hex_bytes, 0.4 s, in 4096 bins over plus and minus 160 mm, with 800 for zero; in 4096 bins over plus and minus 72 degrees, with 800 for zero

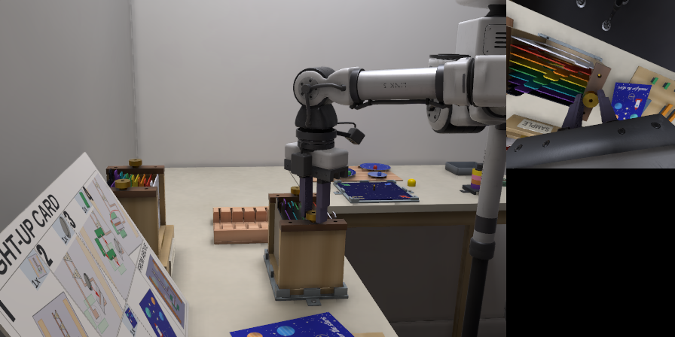R 112 290 857, 1 100 1, 64 0 -77, 26. Base. Camera 454, 0 24 97, 100 -1 0

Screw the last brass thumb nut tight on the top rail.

8047FA800803803D51FF5800800800
